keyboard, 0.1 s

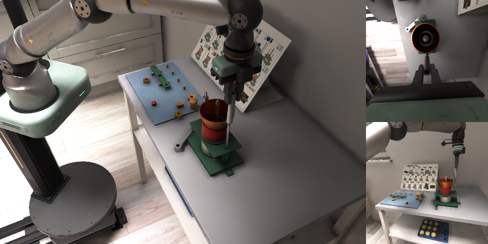R 120 523 610, 0 100 0, 90 0 44, 17. Camera 806, -1 71 71, 100 1 0

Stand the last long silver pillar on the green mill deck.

> f8 x17
